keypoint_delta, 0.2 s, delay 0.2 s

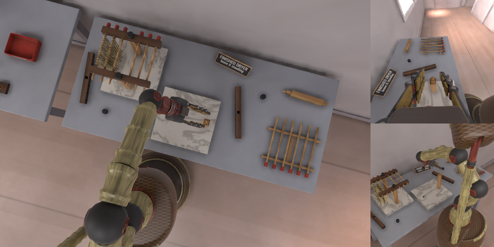R 75 1075 101, 70 69 -16, -25 2 -97, 43. Base. Camera 1412, 0 100 7, 100 0 0

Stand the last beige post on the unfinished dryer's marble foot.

R500500499500500501500500501 B477417500
